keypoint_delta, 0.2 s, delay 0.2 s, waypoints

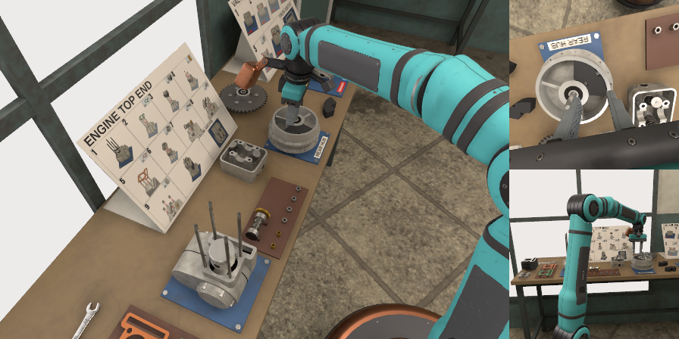R 111 624 717, 0 100 -1, -36 -1 -93, 38. Base. Camera 754, 1 77 64, 100 -1 0

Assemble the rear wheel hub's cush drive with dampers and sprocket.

R522470575511500503466500520 B500500500
